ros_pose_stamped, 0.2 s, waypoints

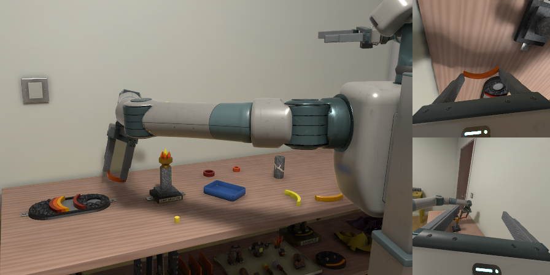R 557 -8 543, 26 96 -7, 96 -26 8, 128. L 575 721 66, -16 22 -96, -82 -58 0, 103. Base. Camera -807 608 552, 96 -15 -25, -15 -99 2
right_pose: {position: {x: 0.5566, y: -0.0083, z: 0.5433}, orientation: {x: -0.564, y: -0.467, z: -0.557, w: 0.393}}
right_gripper: {position: 0.1280}
left_pose: {position: {x: 0.5746, y: 0.7212, z: 0.0662}, orientation: {x: -0.879, y: 0.456, z: 0.121, w: 0.063}}
left_gripper: {position: 0.1028}
base: {forward: 0.0000, left: 0.0000, turn_left: 0.000}

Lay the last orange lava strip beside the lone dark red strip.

right_pose: {position: {x: 0.5566, y: -0.0086, z: 0.5433}, orientation: {x: -0.563, y: -0.467, z: -0.557, w: 0.392}}
left_pose: {position: {x: 0.5318, y: 0.7659, z: 0.0665}, orientation: {x: -0.852, y: 0.505, z: 0.118, w: 0.070}}
left_gripper: {position: 0.0950}
